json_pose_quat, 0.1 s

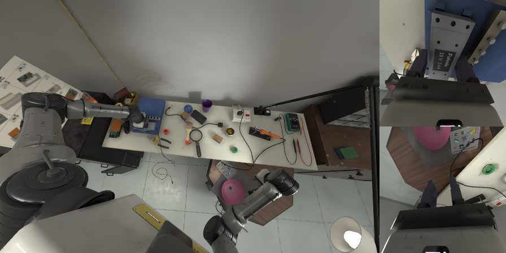R 384 -277 169, 0 0 -100, 35 94 0, 30. L 327 472 68, 0 0 -100, 90 44 0, 62. Base. Head 32 68. Camera 208 30 867, 32 20 -93, 53 -85 0
{"right": {"position": [0.384, -0.277, 0.169], "rotation": [0.001, -0.175, -0.985, 0.000], "gripper": 0.030}, "left": {"position": [0.327, 0.472, 0.068], "rotation": [0.001, -0.528, -0.849, 0.000], "gripper": 0.062}, "base": [0.000, 0.000, 0.000], "head": [0.559, 1.186]}

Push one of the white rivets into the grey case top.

{"left": {"position": [0.328, 0.478, 0.080], "rotation": [0.002, -0.529, -0.849, 0.000]}, "head": [0.556, 1.185]}
